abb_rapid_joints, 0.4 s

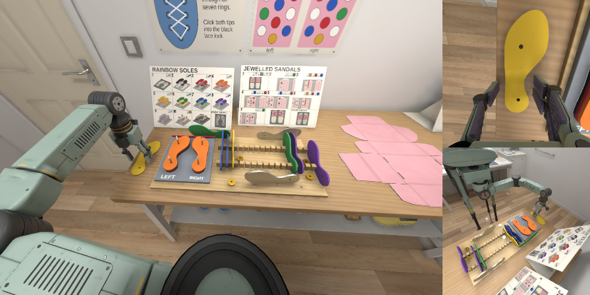R joints -88 96 83 91 84 97 -8, 629 368 30, 0 0 -100, 8 -100 0, 64. Torso joints 584. Base. Head 3 45. Camera 237 4 496, 71 4 -71, 5 -100 0
MoveAbsJ [-88.3,96.3,82.6,91.2,83.5,97.4,-8.4], vmax, fine, tool0;
g_MoveTo 64.1;
Set_torso [584.2];
Set_base [0.0,0.0,0.0];
Set_head [2.9,45.0];

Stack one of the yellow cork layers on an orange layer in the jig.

MoveAbsJ [-88.4,95.4,83.4,91.6,84.4,96.5,-6.4], vmax, fine, tool0;
Set_base [-0.1,0.2,0.0];
